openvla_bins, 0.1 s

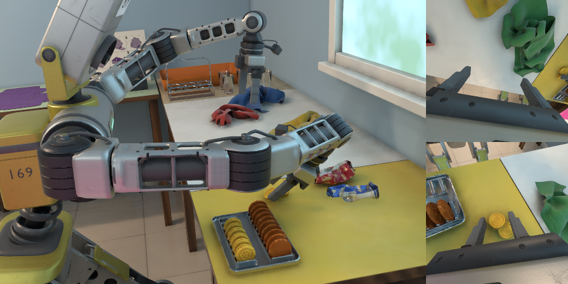R 145 109 1060, -55 64 54, 7 -61 79, 48. L 104 -142 1315, -6 94 32, 21 33 -92, 110. Base. Camera 514, -7 -93 -35

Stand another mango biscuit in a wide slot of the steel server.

128 128 128 128 128 128 112 128 128 128 128 128 128 255 128 128 128
